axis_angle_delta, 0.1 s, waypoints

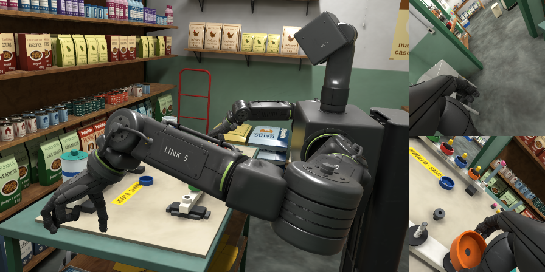R 397 -467 137, 0 0 -100, 99 -17 0, 52, tips 13 8 104, 20 73 106, 5 72 105, -9 36 47, -18 35 42. L 529 408 265, 0 0 -100, -98 -21 0, 69, tips 13 2 105, 20 -80 105, 5 -80 105, -8 -33 55, -18 -33 50. Base. Camera 243 923 598, 14 -95 -28, -99 -16 5

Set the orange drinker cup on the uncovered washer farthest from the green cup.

right position: -0.2 -0.2 -0.6; rotation: -0.29 0.28 -0.91 0.6; gripper: 3.7; thumb: 0.0 1.2 -0.1; index: 0.0 -0.6 0.0; middle: 0.0 -0.7 -0.1; ring: 0.1 -0.1 0.1; little: 0.0 0.0 0.0
left position: 0.0 0.0 0.0; gripper: 6.9; thumb: 0.0 -0.1 0.0; index: 0.0 0.0 0.0; middle: 0.0 0.0 0.0; ring: 0.0 -0.1 -0.1; little: 0.0 0.0 0.0
base: 0.0 0.0 0.0
